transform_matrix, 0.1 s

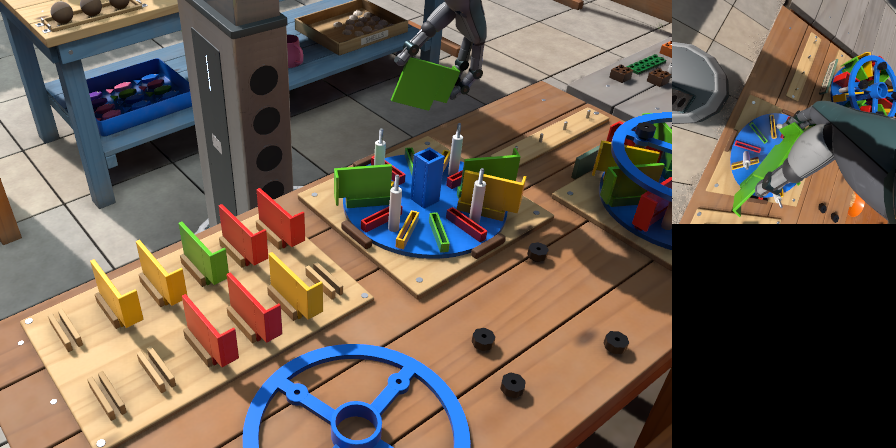R -31 -534 187, -59 11 -80, 77 -23 -60, 88, tips 14 -4 125, 21 99 125, 4 98 126. Base. Camera -656 -1256 680, 42 65 -64, 84 -54 0
matrix: 0.245 0.771 -0.588 -0.031 0.968 -0.226 0.107 -0.534 -0.050 -0.596 -0.802 0.187; gripper: 0.088; thumb: 0.014 -0.004 0.125; index: 0.021 0.099 0.125; middle: 0.004 0.098 0.126
base: 0.000 0.000 0.000

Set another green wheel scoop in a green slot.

matrix: -0.119 0.795 -0.595 -0.033 0.993 0.107 -0.055 -0.528 0.020 -0.597 -0.802 0.186; gripper: 0.073; thumb: 0.015 0.011 0.127; index: 0.020 0.084 0.127; middle: 0.004 0.094 0.126
base: 0.000 0.000 -0.001
